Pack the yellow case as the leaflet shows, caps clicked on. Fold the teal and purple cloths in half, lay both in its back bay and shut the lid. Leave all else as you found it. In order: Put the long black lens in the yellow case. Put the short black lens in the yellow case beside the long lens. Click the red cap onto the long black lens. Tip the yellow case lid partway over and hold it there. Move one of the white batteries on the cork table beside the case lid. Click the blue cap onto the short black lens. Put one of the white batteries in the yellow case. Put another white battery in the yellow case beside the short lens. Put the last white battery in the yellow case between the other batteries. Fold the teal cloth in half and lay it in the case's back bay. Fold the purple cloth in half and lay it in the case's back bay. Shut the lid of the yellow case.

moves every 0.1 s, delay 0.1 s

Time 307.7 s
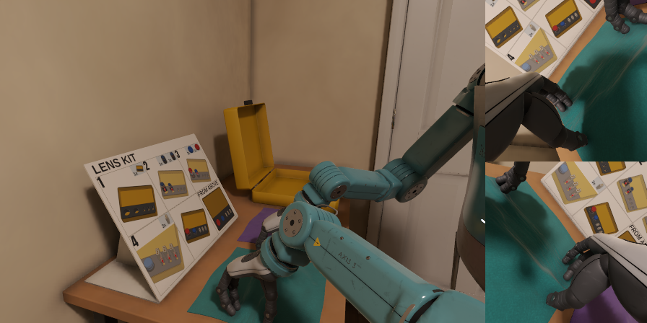C515 R517601407500600506402499521045t515509624i521583625m504555626e602564438 L498601362495600497584502447048t515492625i521428626m504429625e550551284

Rm500494499 Lt501482498i500512497m500506499
R500503501500500500500m500496499 Lt501482498i499509498m500506499
Rt501509500i500496500 Lt501484498i499506499m500506499
Rt501515499i500492499m500497498 Lt501486498i500505499m500506499
Rt501521498i500489499m501496497 Lt501489499i500505500m500505500
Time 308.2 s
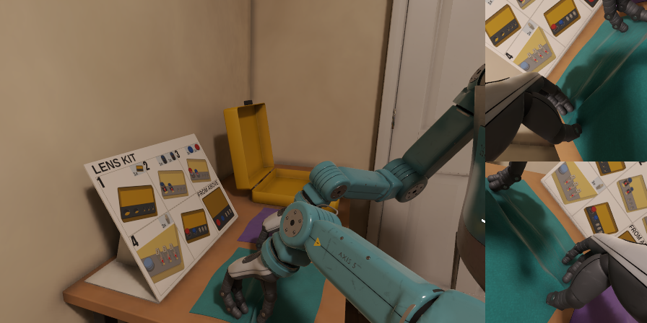C515 R517601407500600505402499521038t515512624i521579625m504550625e603564438 L498602362497600496584501446019t515475623i520443622m504439623e550551284

Rt501520498i500490499m501495498 Lt501491499i500505500m500505500
Rt501516498i500492499m500495499 Lt501491499i500505500m500505500
Rt501512498i500492499m500495500 Lt501490498i500506499m500505500
Rt501509498i500492499 Lt501490498i500505499m500505500
Rt501507498i500492499 Lt501492498i500505499m500505499
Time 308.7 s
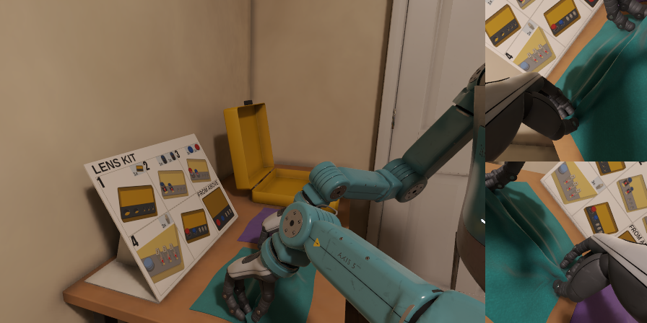C515 R517602407500600506402499521008t516532622i521568624m504544624e603564438 L498602362496600496584501446003t516466622i521451622m504447624e550551284

R501502500t500507499i500494499 Lt501492498i500505499m500505499
Ri500495499 Li499506499
R500502500500500500500t500507498i500495499 Lt501491498m500503500
R500502500t500507498 Lt501490497i499507498m500503499
Lt501489497i500508498m500504499
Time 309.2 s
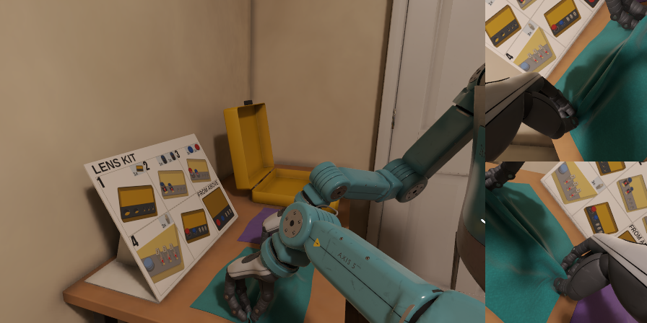C515 R517602407500600506402499521003t516535622i521560623m504545624e603564438 L498602362496600496584501446000t516466623i520452624m504451623e550551284

Rt500507498 L500502499500500500500
Rt500508498i500499500 Lt501487497i500508497m500504500
L501503499500500500500t501486496i499509496
Ri500498500 Lm501504499
R500502500500500501500m500496498 L501503499500500500500t501485496i498510496
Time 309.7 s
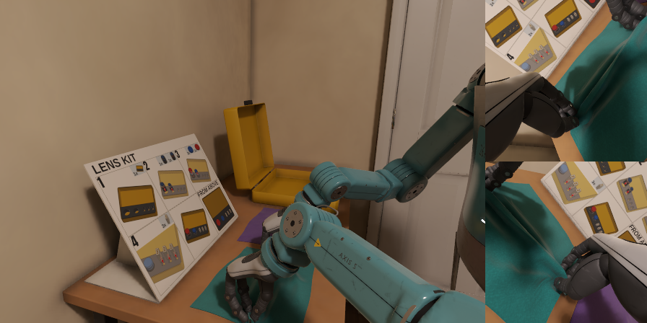C515 R517602407500600506402499521002t516535622i521559623m504545625e603564438 L498601362495600496584502446000t516467624i522453624m504454624e550551283

Rt500508498
Lm500504498
Lt501484495i498511495m500505498
L500503500500500500500
hold
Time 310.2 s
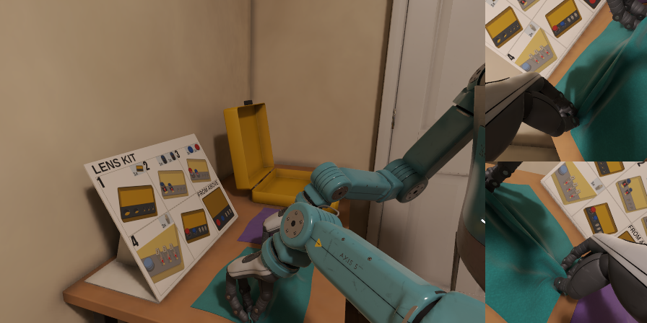C515 R517602407499600506402498521001t516536623i521558623m504545625e603564438 L498601362495600497584502446000t516466624i525455624m504454625e550551283

Li495508497
hold
Ri500499500
L500503499
R500501501
L500502499
Ri500498500
R500500500t500508498 L500501499
Rt500508497
R499500500
Rt500508497
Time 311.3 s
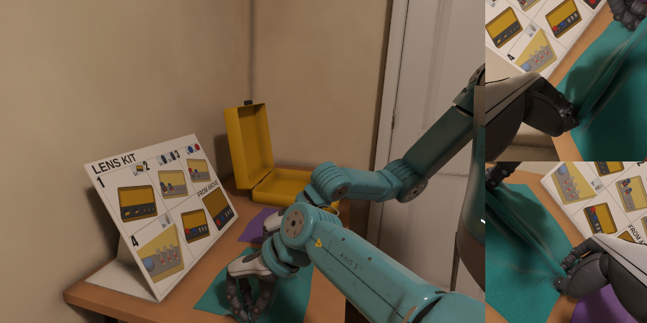C515 R517601407499600506402498521000t517537622i521557623m504545625e603564438 L498601362495600497584502446000t515466624i523454624m504454625e550551283

hold
R500500500
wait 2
R500495500 L500495499
R500489501498500500500 L500489499501500499500
R500485501497500500500 L499486500502500498500
R500485501497500500500 L499485500502500497500
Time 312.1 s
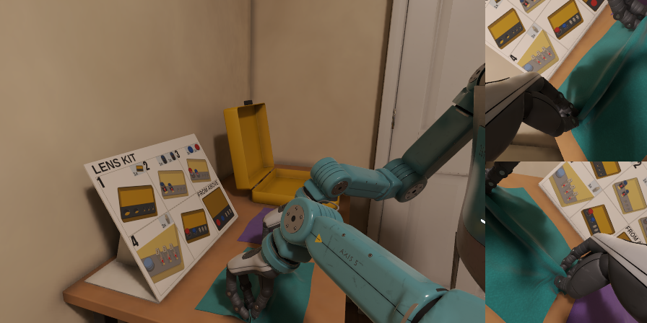C515 R517598407499600504402498521000t517537622i521557624m504545625e603564439 L498599361496600498584502447000t515466624i523454624m504454625e550551282

R500487500498500499500 L499486500502500497500
R499488500498500499500 L500488500
R500492500 L500492500501500499500
hold
hold
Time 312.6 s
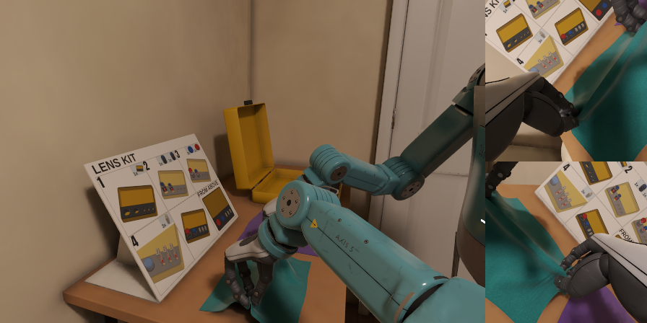C515 R517592407500600500402500521000t517537622i521557624m504545625e602563440 L498593362500600500585500447000t515466624i523454624m504454625e548548281

hold
hold
hold
hold
R499492500 L500493500
R499484500 L500485500
